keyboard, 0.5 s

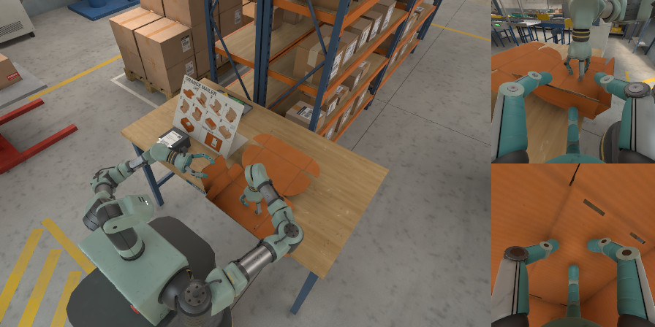R 53 1136 705, 0 100 1, -64 1 -77, 50, tips 0 -33 146, 29 17 145, -27 16 145. L -157 1005 798, 93 21 -30, -16 -49 -86, 75, tips 0 45 147, 39 -22 146, -40 -23 147. Base. Camera 1952, 1 76 64, 100 -1 0

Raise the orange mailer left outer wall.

R> z4 L> d65 f3 s50 e2 x3 middle 1 0 0
